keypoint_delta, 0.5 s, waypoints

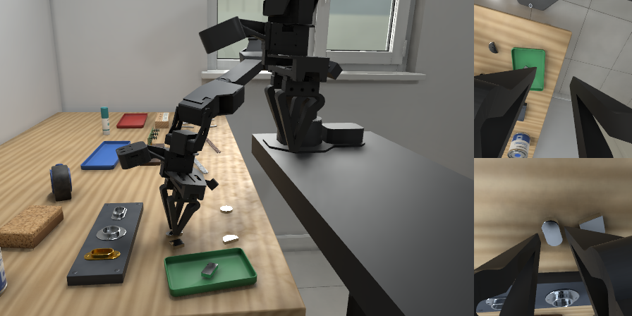R -106 319 619, -19 98 -10, 39 -2 -92, 24. L 67 121 472, -3 100 -3, 10 -2 -99, 33. Camera 338, 1 30 95, 100 -2 0

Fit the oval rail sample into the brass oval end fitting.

R510430551500500498500500498 L479541532485498496479498496
